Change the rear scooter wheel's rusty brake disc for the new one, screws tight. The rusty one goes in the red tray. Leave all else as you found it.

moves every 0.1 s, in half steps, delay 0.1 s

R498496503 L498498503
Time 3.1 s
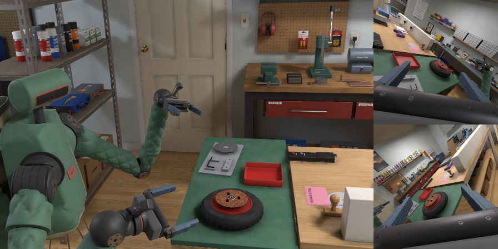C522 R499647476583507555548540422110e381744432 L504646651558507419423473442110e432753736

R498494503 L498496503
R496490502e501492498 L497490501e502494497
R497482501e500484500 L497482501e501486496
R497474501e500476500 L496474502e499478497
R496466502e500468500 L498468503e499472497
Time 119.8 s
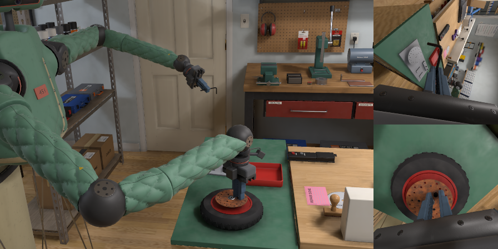C522 R543685543500600499562499422015e446633460 L526641714558548434525413458004e378580792

hold
hold
hold
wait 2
R498496499500492500500
R498496499500458500500
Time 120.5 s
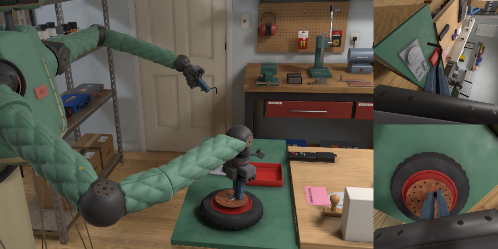C522 R543685543500600499562499422008e446633460 L526641714558548434525413458004e378580792

R498496499500420500500
R498496499500404500500
R498496499500402500500
R498496499500400500500
R498496499500400500500
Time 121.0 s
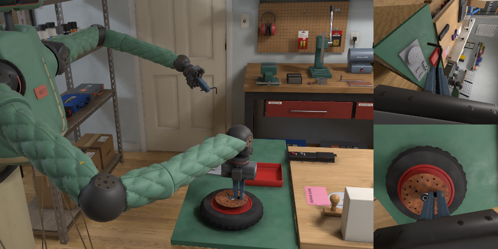C522 R543685543500600499598499480008e447628458 L526641714558548434525413458004e378580792

R497496501500400500500
R497496501500402500500
R496496499502402501500
R496496499501402503500
R496496499499398502500
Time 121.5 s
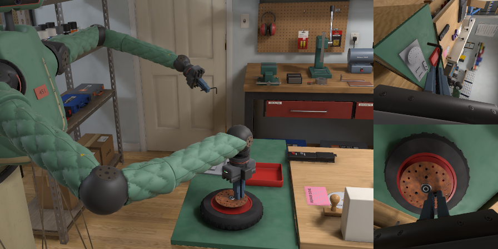C522 R543685543501600500567500574008e449620457 L527641714558548434525413458004e378580792

R496496499500400500500
R496496499500400500500
R496496499500400500500
R496496499499400502500
R497496498499408502500
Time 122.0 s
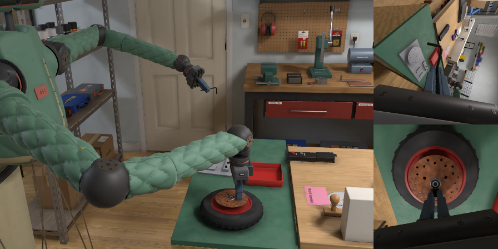C522 R543685543501600500480500598008e450615456 L527641714558548434525413458004e378580792

R497496498500440500500
hold
hold
hold
R497496498500500500510
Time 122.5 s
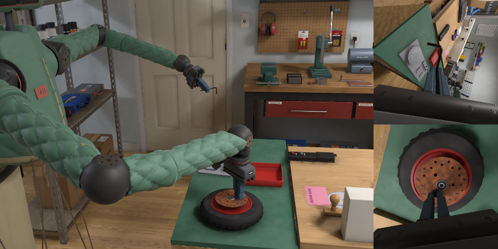C522 R543685543501600500446500584008e450614456 L526641714558548434525413458004e378580792

R497496498500500500507
hold
hold
R498498499500526500500
R498498499500570500500
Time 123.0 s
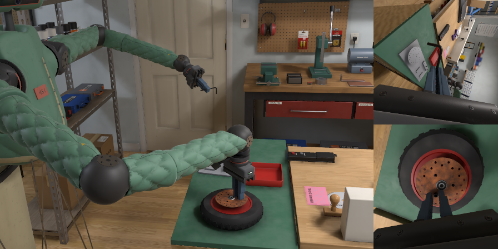C522 R543684543501600500453501588015e450614456 L526641714558548434525413458004e378580792

R497498498500600500500
R497498498500608500500
R498498499501610498500e503530517
R498498499501608498500
R497498498502610501500
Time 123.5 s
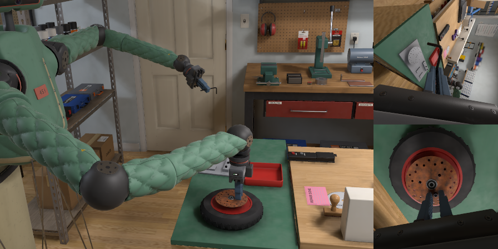C522 R543684543501600499539500592015e450619456 L526641714558548434525413458004e378580792

R498496499500612500500
R498498499500612500500
R497498498501610498500
R497498498501612498500
R497496498500610500500
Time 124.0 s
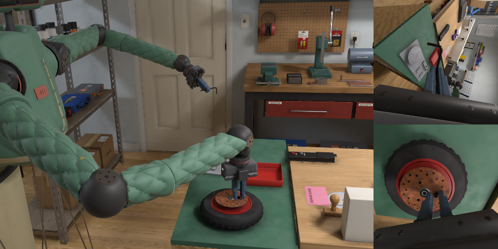C522 R543684543500600500599500512015e448625457 L526641714558548434525413458004e378580792

R497498498500612500500
R498498499501610498500
R498498499501610498500e501538524
R498496499500610500500
R497498498500612500500
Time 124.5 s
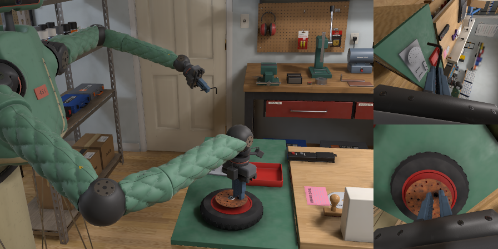C522 R543684543500600500560500420015e446632459 L526641714558548434525413458004e378580792

R497498498500610500500
R497498498500608500500
R498496499500610500500
R498498499500612500500
R498498499500608500500
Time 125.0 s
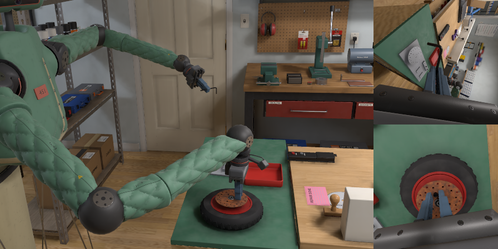C522 R543684543500600500461500408015e444640463 L526641714558548434525413458004e378580792

R498498499500610500500
R497498498498610499500e498540535
R497498498498610499500
R497498501500610500500
R498496499501612498500
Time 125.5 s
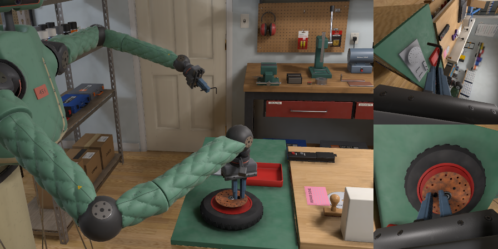C522 R543684543500600500401500487015e442650468 L526641714558548434525413458004e378580792

R497498498501612498500
R497498498500584500500
R499498497500540500500
hold
R497498498
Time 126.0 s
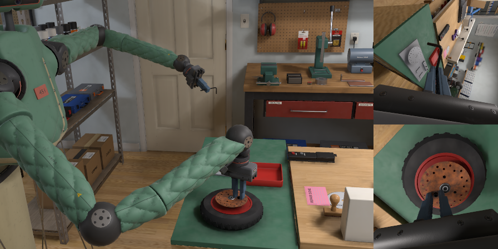C522 R543684543501600500417500555015e440658474 L526641714558548434525413458004e378580792

R496498499500498500485
hold
hold
hold
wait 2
R498498499500476500500
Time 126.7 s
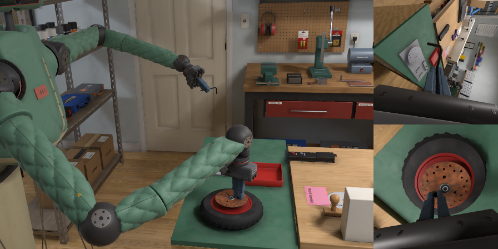C522 R543684543501600500416501554009e439658474 L526641714558548434525413458004e378580792

R498498499500432500500
R498498499500400500500
R497498498500392500500
R497498498500390500500
R497498498498390499500
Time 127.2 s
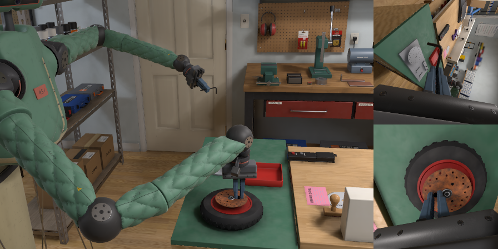C522 R543684543500600500402500482009e442649467 L526641714558548434525413458004e378580792

R498498499498388499500e517468492
R497498498500392500500
R497498498500390500500
R497498498500390500500
R497498498499390502500
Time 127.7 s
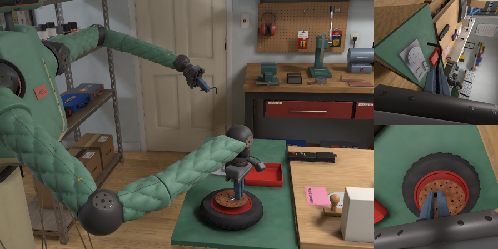C522 R543684543501600500467500406009e445639462 L526641714558548434525413458004e378580792

R497498498499390502500
R498498499500390500500
R497498498500392500500
R497498498500390500500
R497498498500388500500
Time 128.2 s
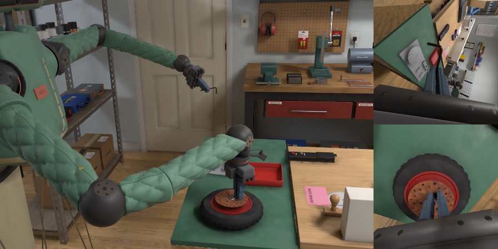C522 R543684543500600500556500417009e446632460 L526641714558548434525413458004e378580792

R497498498500388500500
R497498498500388500500
R497498498500388500500
R497498498500388500500
R497498498498390499500e514490512
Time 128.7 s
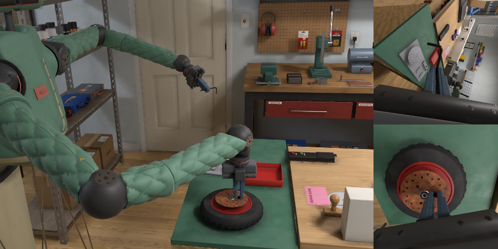C522 R543684543500600500598500517009e448623457 L526641714558548434525413458004e378580792

R497498498498390499500
R498498499499388502500
R497498498499388502500
R498498499500388500500
R498498499500390500500
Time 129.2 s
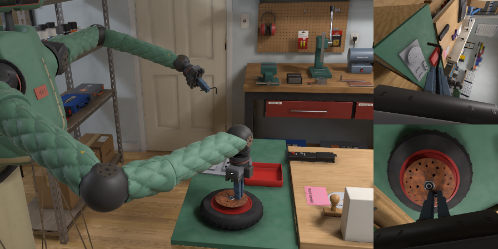C522 R543684543501600500535500594008e450618456 L526641714558548434525413458004e378580792

R497498498500388500500
R497498498500388500500
R497498498500414500500
R498498499500458500500
hold
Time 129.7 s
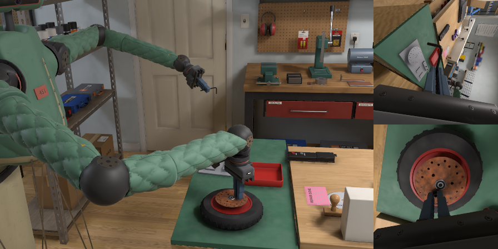C522 R543684543501600500450500587008e450615455 L526641714558548434525413458004e378580792

hold
R498498499500500500510
R498498499500500500506
hold
hold
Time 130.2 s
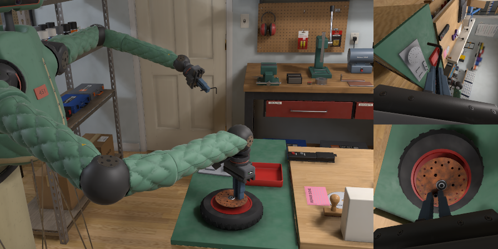C522 R543684543500600500446500584018e451614456 L526641714558548434525413458004e378580792

R497496498500508500500
R497496498500546500500 L484492502
R497496498500588500500
R498498499501608498500
R498498499501608498500
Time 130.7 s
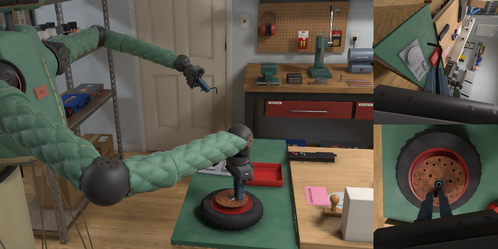C522 R543684543500600500489500599014e450617456 L527640714558548434525413458004e378581792

R497498498500608500500
R497496498500610500500
R497498498500612500500
R498496499500610500500
R498498499500612500500
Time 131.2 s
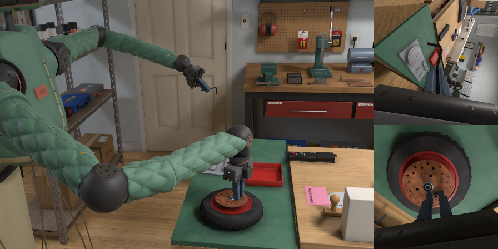C522 R543684543500600500573500568014e449621457 L527641714558548434525413458004e378581792

R498498499501610498500
R497498498501610498500
R498498496500610500500
R497498498500612500500e502534523
R498496499500612500500
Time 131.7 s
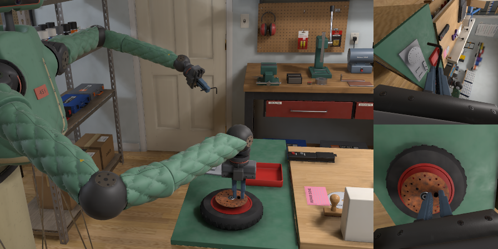C522 R543684543500600500596500471014e448627458 L526640714558548434525413458004e378581792

R497498498500612500500
R498498499499610497500
R498498499498608499500
R498496499500612500500
R497498498501612498500
